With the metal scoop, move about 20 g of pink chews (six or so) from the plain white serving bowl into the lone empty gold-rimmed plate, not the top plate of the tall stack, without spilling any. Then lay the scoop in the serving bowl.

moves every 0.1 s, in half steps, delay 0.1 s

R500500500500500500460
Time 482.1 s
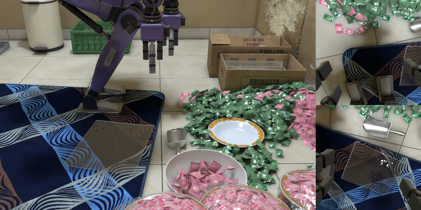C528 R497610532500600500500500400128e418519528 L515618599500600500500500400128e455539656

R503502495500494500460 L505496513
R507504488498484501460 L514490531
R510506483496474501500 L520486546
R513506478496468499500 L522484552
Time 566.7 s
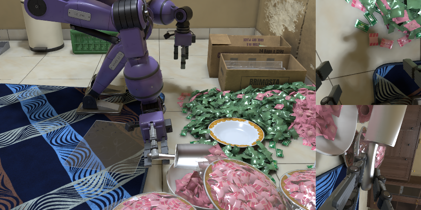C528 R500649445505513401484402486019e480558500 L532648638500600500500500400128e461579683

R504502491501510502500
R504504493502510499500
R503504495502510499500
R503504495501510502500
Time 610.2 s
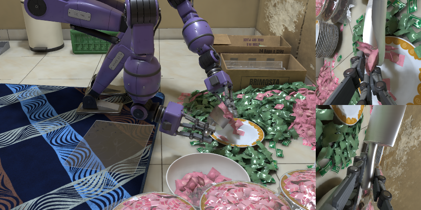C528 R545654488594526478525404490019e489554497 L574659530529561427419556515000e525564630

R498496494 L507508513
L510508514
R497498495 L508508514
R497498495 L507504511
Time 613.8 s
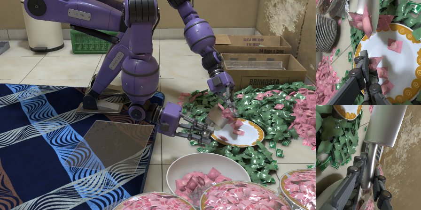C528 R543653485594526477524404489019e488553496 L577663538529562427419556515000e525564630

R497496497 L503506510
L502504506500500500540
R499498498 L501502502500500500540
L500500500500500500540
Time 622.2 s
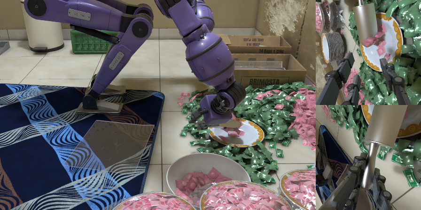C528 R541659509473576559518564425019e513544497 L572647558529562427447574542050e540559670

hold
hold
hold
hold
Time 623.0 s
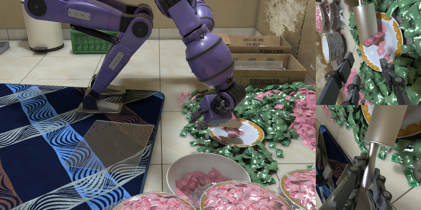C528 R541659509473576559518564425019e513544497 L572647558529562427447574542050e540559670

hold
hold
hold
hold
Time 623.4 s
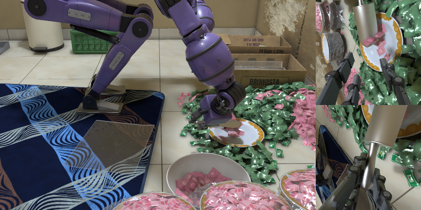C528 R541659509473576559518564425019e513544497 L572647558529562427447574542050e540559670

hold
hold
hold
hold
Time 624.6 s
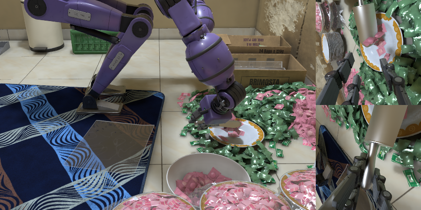C528 R541659509473576559518564425019e513544497 L572647558529562427447574542050e540559670

hold
hold
hold
hold
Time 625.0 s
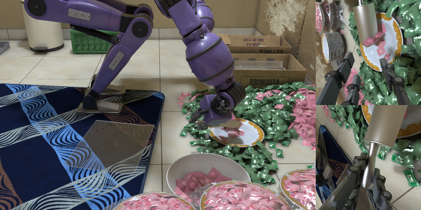C528 R541659509473576559518564425019e513544497 L572647558529562427447574542050e540559670

hold
hold
hold
hold
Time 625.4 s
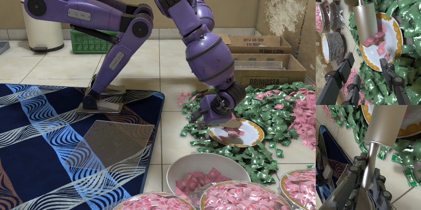C528 R541659509473576559518564425019e513544497 L572647558529562427447574542050e540559670

hold
hold
hold
hold
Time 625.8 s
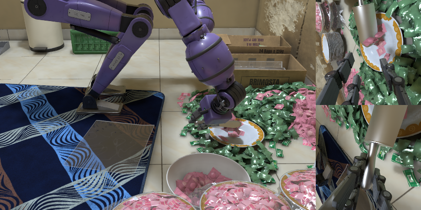C528 R541659509473576559518564425019e513544497 L572647558529562427447574542050e540559670

hold
hold
hold
hold
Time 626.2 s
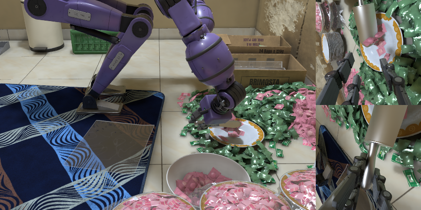C528 R541659509473576559518564425019e513544497 L572647558529562427447574542050e540559670

hold
hold
hold
hold
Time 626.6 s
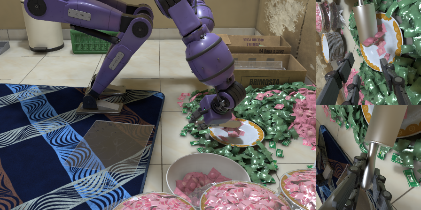C528 R541659509473576559518564425019e513544497 L572647558529562427447574542050e540559670

hold
hold
hold
hold
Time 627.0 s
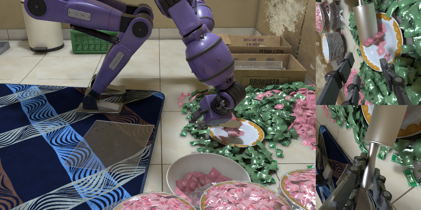C528 R541659509473576559518564425019e513544497 L572647558529562427447574542050e540559670

hold
hold
hold
hold
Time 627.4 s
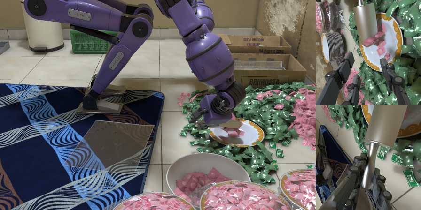C528 R541659509473576559518564425019e513544497 L572647558529562427447574542050e540559670

hold
hold
hold
hold
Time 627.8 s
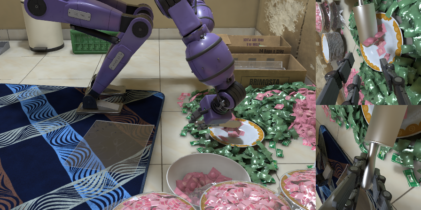C528 R541659509473576559518564425019e513544497 L572647558529562427447574542050e540559670

hold
hold
hold
hold
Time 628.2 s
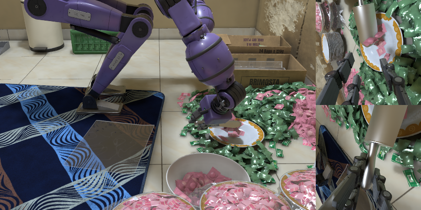C528 R541659509473576559518564425019e513544497 L572647558529562427447574542050e540559670

hold
hold
hold
hold
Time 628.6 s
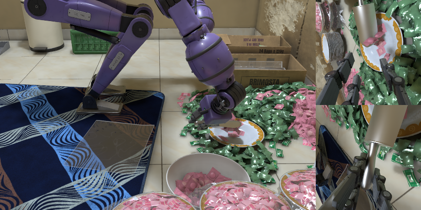C528 R541659509473576559518564425019e513544497 L572647558529562427447574542050e540559670

hold
hold
hold
hold
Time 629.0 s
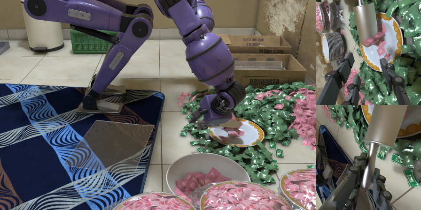C528 R541659509473576559518564425019e513544497 L572647558529562427447574542050e540559670

hold
hold
hold
hold
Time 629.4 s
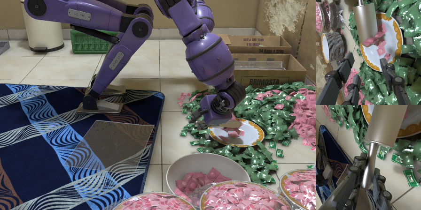C528 R541659509473576559518564425019e513544497 L572647558529562427447574542050e540559670

hold
hold
hold
hold
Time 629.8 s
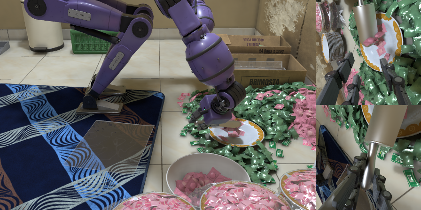C528 R541659509473576559518564425019e513544497 L572647558529562427447574542050e540559670

hold
hold
hold
hold
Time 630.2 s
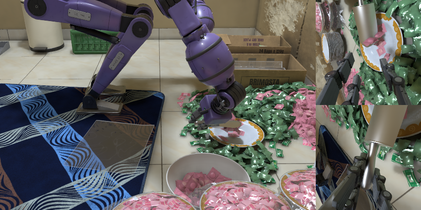C528 R541659509473576559518564425019e513544497 L572647558529562427447574542050e540559670

hold
hold
hold
hold
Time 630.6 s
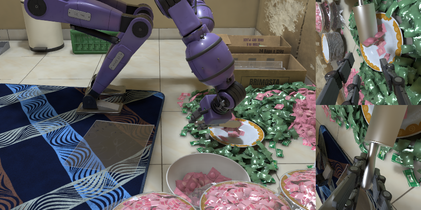C528 R541659509473576559518564425019e513544497 L572647558529562427447574542050e540559670

hold
hold
hold
hold
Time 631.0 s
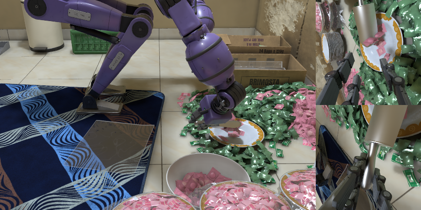C528 R541659509473576559518564425019e513544497 L572647558529562427447574542050e540559670

hold
hold
hold
hold
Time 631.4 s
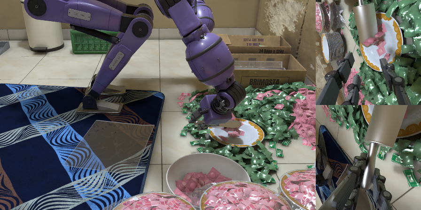C528 R541659509473576559518564425019e513544497 L572647558529562427447574542050e540559670

hold
hold
hold
L500500500499502498500
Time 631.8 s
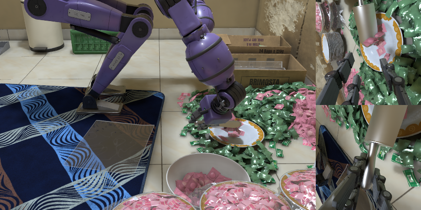C528 R541659509473576559518564425019e513544497 L572647558529562427447574542050e540559670

L501502498505508495500
L498506494510514491500
L497506490513518486500
L496508491514522484500
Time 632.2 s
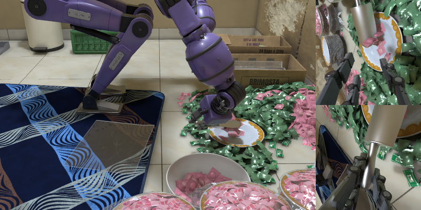C528 R541659509473576559518564425019e513544497 L572648558527563428453574547050e543557668

L497508490516524483500
L497508490516524481500
L500508492515524479500
L498510492515524479500
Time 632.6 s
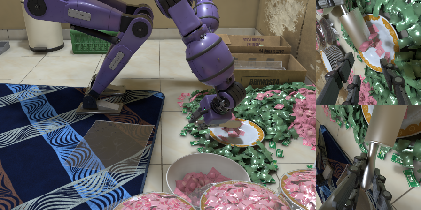C528 R541659509473576559518564425019e513544497 L571650555524568431472573562050e549551660

L499508490513524480500
L499508490513524480500
L497508490513524480500
L497508488511522479500
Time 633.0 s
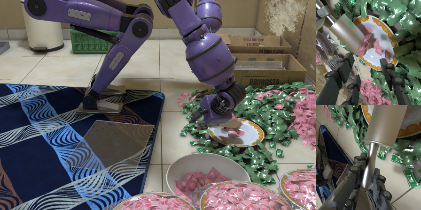C528 R541659509473576559518564425019e513544497 L571652554522571434496569572050e552547653

L499508490510522477500
L495508489510524477500
L499506490509522477500
L497508490507522478500
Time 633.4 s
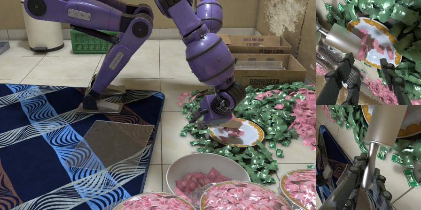C528 R541659509473576559518564425019e513544497 L571653551523573436521561576050e553544646

L497510490506522476500
L497508488504522476500
L497508490505522478500e492504484
L499508490503520479500e492506484
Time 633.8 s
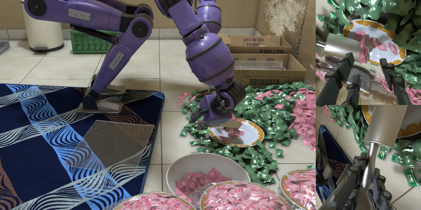C528 R541659509473576559518564425019e513544497 L570655549525571435544552573050e551546642

L499506488501518479500e487512491
L498508492501518479500e485516498
L499506490501518479500e483518498
L499508488501516481500
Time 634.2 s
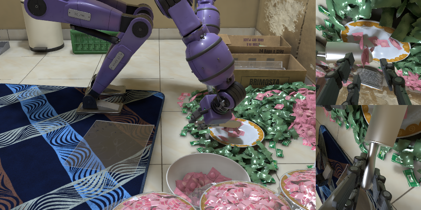C528 R541659509473576559518564425019e513544497 L570657547527568432562542566050e548548640

L499508488500514484500
L501508489498514484500
L501508489496514485500
L501510487496512486500
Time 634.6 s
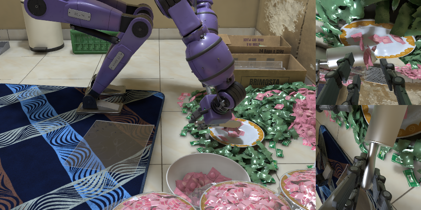C528 R541659509473576559518564425019e513544498 L570659544527565429574533558050e544552640

L504514482499508490500
L507518478500504494490
L507520478
L507520480
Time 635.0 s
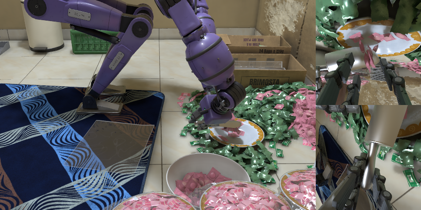C528 R541659509473576559518564425019e513544498 L571661540527562426580528553050e537558636

L507512486
L504502493
hold
R501500502 L500500500500500500460
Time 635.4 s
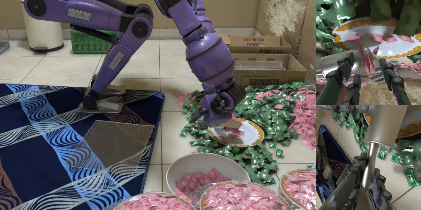C528 R541659509473576559518564425019e513544498 L572664537527562426581527553042e531559628

L500500500500500500460
R500500500
hold
hold
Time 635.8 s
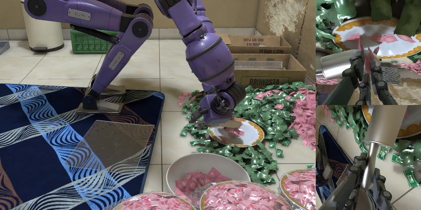C528 R541659509473576559518564425019e513544498 L572664537527562426580527553002e531559628

hold
hold
hold
hold
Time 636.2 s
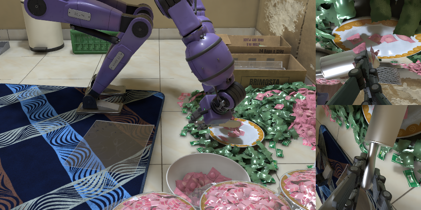C528 R541659509473576559518564425019e513544498 L572664537527562426580527553000e531559628

hold
hold
hold
hold
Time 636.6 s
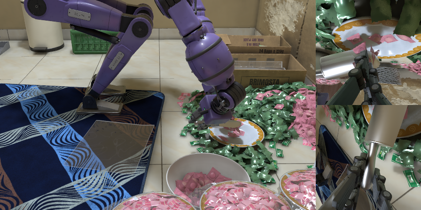C528 R541659509473576559518564425019e513544498 L572664537527562426580527553000e531559628

hold
hold
hold
hold
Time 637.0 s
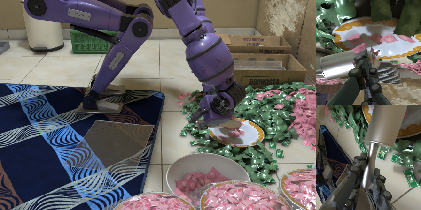C528 R541659509473576559518564425019e513544498 L572664537527562426580527553000e531559628

hold
hold
hold
hold
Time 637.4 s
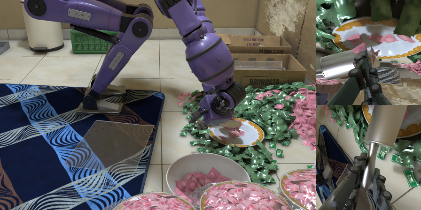C528 R541659509473576559518564425019e513544498 L572664537527562426580527553000e531559628

hold
hold
hold
hold
